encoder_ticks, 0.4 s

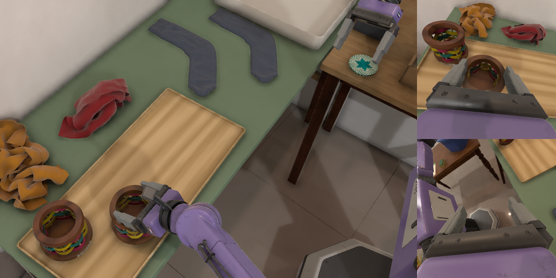R joints 145 81 75 110 115 102 -50, 380 -237 1092, 12 75 -64, 90 -36 -24, 94. L joints 122 50 53 89 62 32 40, 724 273 914, 85 -15 -51, -18 -98 0, 83. Torso joints 559. Camera 419 622 1796, 21 -54 -82, -91 -41 4
3698,2965,2899,3295,3360,3213,1478,94,3440,2614,2647,3064,2755,2413,2501,83,559

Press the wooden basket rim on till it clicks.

3700,2965,2901,3295,3360,3215,1479,94,3466,2624,2647,3026,2880,2444,2353,64,559
